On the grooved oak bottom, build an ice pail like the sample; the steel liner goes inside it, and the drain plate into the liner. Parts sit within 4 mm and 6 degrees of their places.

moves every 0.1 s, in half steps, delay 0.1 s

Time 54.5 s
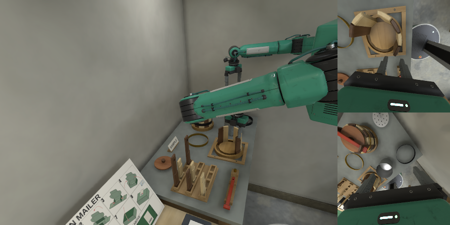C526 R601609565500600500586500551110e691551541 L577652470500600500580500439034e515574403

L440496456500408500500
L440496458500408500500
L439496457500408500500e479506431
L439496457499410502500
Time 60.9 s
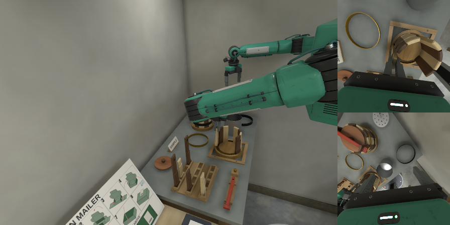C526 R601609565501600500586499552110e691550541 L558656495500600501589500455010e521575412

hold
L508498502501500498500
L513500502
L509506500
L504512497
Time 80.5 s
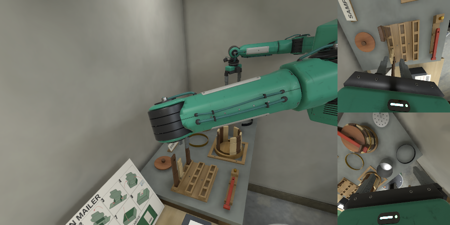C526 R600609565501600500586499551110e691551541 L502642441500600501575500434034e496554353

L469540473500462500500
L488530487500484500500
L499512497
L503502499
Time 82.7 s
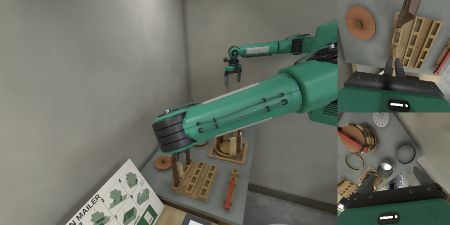C526 R600609565501600500586499552110e691551541 L496660436500600501589501455010e498562352

L501474498
L504446502
L516420508500512500500
L532408516498528499500e492462507
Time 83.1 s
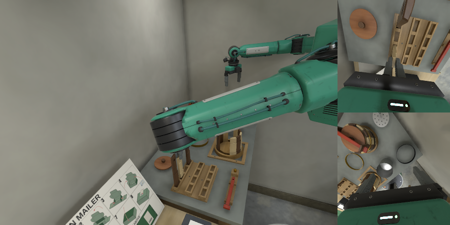C526 R600609565501600500586499551110e691551541 L497652436500600501589501454010e498559350

L557438534498552499500e493474535
L580478550500572500500e497492559
L590502557500582500500
L590510557498584499500
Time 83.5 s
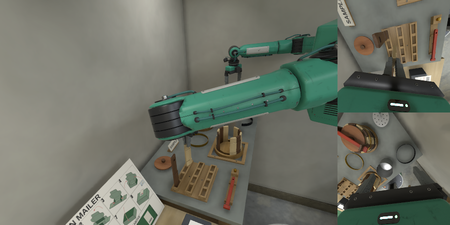C526 R601609565501600500586499551110e691551541 L511641445500600501560501420010e496554356

L592512558500584500500
L593512556501584498500
L590512553501582498500
L589512554500582500500
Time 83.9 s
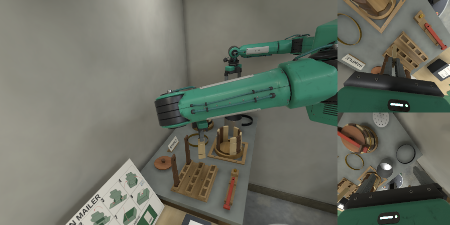C526 R600609565501600500586499552110e691551541 L531644458501600500500500400010e498557373

L591512555500584500500e530506596
L588512556500584500500
L585512553500580500500
L581514548500574500500
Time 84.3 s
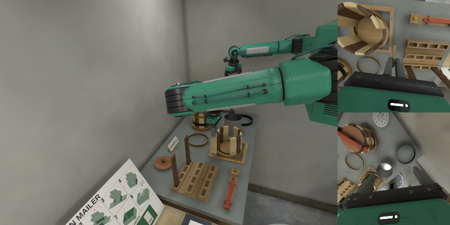C526 R601609565501600500586499551110e691551541 L551648471500600500440500420010e504558393

L554522530503550499500
L527526514503526499500
L508518502500510500500
L501506498500504500500
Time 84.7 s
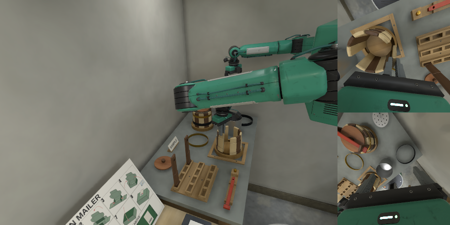C526 R601609565500600500586500551110e691551541 L561653477500600500417501444010e511561405

hold
hold
hold
hold
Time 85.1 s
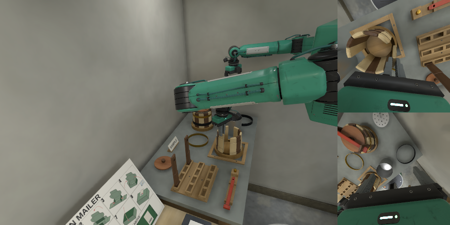C526 R601609565501600500586500552110e691551541 L561653477500600500417501445010e512562406

hold
L498498495
hold
hold
hold
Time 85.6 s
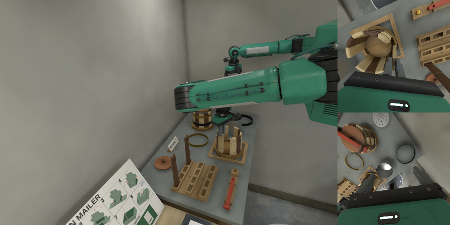C526 R601609565501600500586500551110e691551541 L561653477500600500417501445010e512562406

L504500502
L504502506
L503508504
L500512500
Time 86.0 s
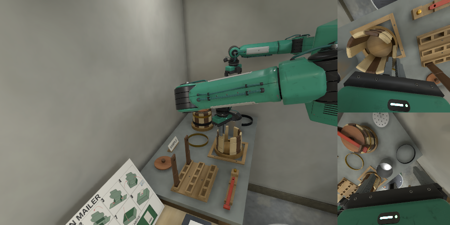C526 R601609565501600500586500552110e691551541 L561654478500600500417501445010e512562406

L499516497
L500518496
L500518496
L499512497500500500500
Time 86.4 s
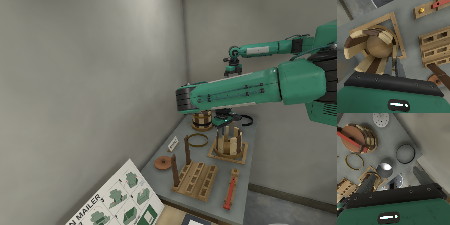C526 R601609565501600500586500551110e691551541 L562657478501600501417501445010e513565407

L499506497
hold
hold
L499498497
hold
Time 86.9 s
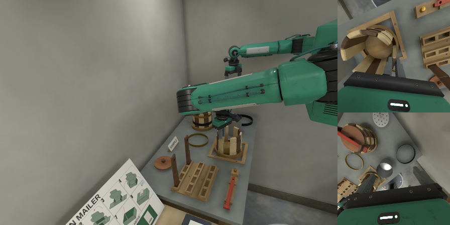C526 R601609565500600500586500551110e691551541 L561659479501600501417501445010e514566407

hold
hold
L500498496500500500524
hold
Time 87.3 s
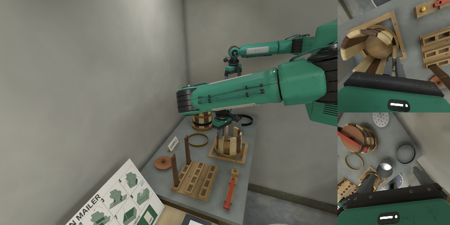C526 R601609565501600500586500552110e691551541 L561659479501600501417501445010e514566407

hold
L501498498
L499490497502498501500
L494468495502494501500
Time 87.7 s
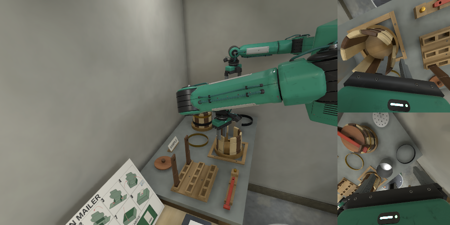C526 R601609565501600500586500552110e691551541 L561658479501600501417501444034e513565407

L481450488500478500500
L456450480500448500500
L434458475500424500500
L425464471500416500500
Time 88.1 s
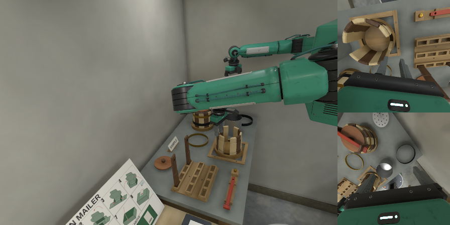C526 R601609565500600500586500551110e691551541 L554649476500600501435501424034e509561402

L423468470500414500500
L427470472500414500500
L427468472500412500500
L427468472500414500500
